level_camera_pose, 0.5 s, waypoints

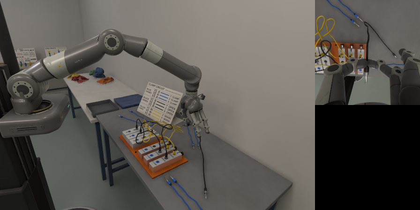R 195 497 858, 8 100 4, 55 -1 -83, 0, tips 0 -13 158, 30 96 176, 0 8 161, -30 95 176. Base. Camera 1619, 1 41 91, 100 -3 0
R549624465508600504555499417000t500500500i500500500m500500500r500500500 B500500500

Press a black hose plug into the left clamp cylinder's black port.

R549622468508600506555501416000t500517489m500474482
